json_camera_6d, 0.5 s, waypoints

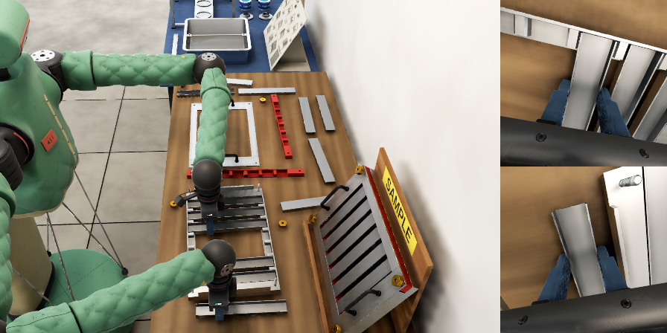R -81 372 1305, -2 75 66, -6 -66 75, 35. L -123 180 1517, -2 75 66, -11 -66 75, 35. Base. Camera 1154, 2 -75 -66
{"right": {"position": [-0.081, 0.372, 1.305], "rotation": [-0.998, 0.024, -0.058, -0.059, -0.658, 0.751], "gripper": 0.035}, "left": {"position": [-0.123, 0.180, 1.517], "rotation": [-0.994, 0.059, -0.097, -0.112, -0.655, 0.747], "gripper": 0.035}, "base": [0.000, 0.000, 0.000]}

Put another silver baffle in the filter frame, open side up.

{"right": {"position": [-0.080, 0.370, 1.306], "rotation": [-0.998, 0.025, -0.058, -0.060, -0.657, 0.751], "gripper": 0.027}, "left": {"position": [-0.123, 0.180, 1.518], "rotation": [-0.994, 0.059, -0.097, -0.112, -0.656, 0.746], "gripper": 0.049}, "base": [0.000, 0.000, 0.000]}
